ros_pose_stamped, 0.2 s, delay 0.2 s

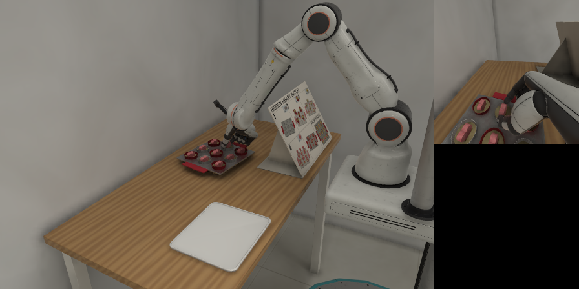R 680 -120 929, 57 -9 -82, -15 -99 0, 19, tips 21 38 177, 22 94 178, 10 62 97, -14 58 86, -31 57 78. Base. Camera -13 1084 1558, 48 -77 -42, -86 -51 -4
pose: {position: {x: 0.6799, y: -0.1201, z: 0.9289}, orientation: {x: 0.951, y: -0.071, z: 0.300, w: 0.024}}
gripper: {position: 0.0186}
thumb: {thumb_x: 0.0213, thumb_y: 0.0382, thumb_z: 0.1767}
index: {index_x: 0.0217, index_y: 0.0939, index_z: 0.1779}
middle: {middle_x: 0.0095, middle_y: 0.0623, middle_z: 0.0975}
ring: {ring_x: -0.0142, ring_y: 0.0576, ring_z: 0.0865}
little: {little_x: -0.0307, little_y: 0.0568, little_z: 0.0781}
base: {forward: 0.0000, left: 0.0000, turn_left: 0.000}

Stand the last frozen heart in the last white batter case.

pose: {position: {x: 0.6805, y: -0.1194, z: 0.9400}, orientation: {x: 0.951, y: -0.071, z: 0.300, w: 0.023}}
gripper: {position: 0.0375}
thumb: {thumb_x: 0.0212, thumb_y: 0.0246, thumb_z: 0.1767}
index: {index_x: 0.0208, index_y: 0.1102, index_z: 0.1779}
middle: {middle_x: 0.0095, middle_y: 0.0623, middle_z: 0.1004}
ring: {ring_x: -0.0142, ring_y: 0.0580, ring_z: 0.0901}
little: {little_x: -0.0303, little_y: 0.0558, little_z: 0.0812}
